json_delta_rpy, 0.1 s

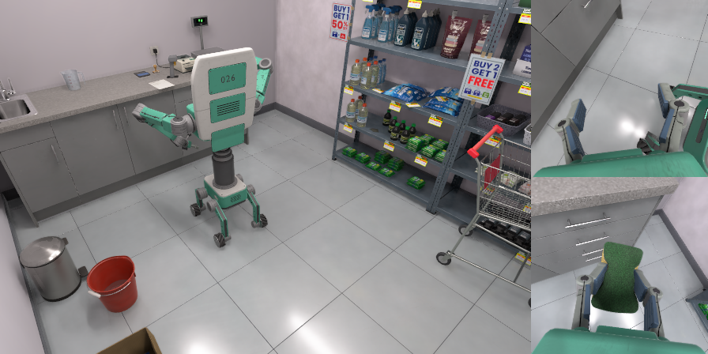R 629 -434 1009, 63 -32 -71, -46 -89 0, 39. L 379 86 566, 47 -57 -67, -77 -64 0, 102. Base. Camera -1955 955 1955, 67 -46 -57, -57 -82 0

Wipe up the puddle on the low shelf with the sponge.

{"right": {"position": {"x": -0.1, "y": 0.4, "z": 0.2}, "grip": 0.32}, "left": {"position": {"x": -0.1, "y": 0.3, "z": 0.0}}, "base": {"forward": -0.2, "left": -1.1, "turn_left": -0.1}}
